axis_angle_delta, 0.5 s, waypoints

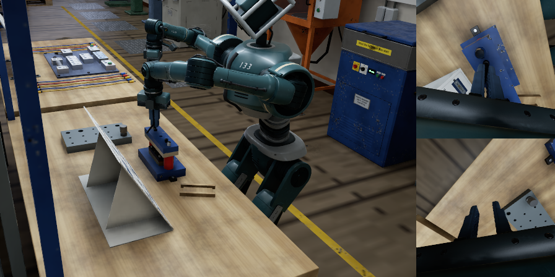R 288 -402 242, -1 0 -100, 49 87 0, 26. L 389 -114 157, -4 -6 -100, -78 63 0, 6. Base. Camera 859 1292 809, -40 -81 -43, -90 43 4

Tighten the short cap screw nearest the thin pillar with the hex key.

right position: 0.0 0.1 0.0; rotation: 0.04 -0.94 -0.35 0.3
left position: 0.1 0.2 0.6; rotation: 0.14 -0.03 0.99 3.6; gripper: 0.0
base: 0.0 0.0 0.0
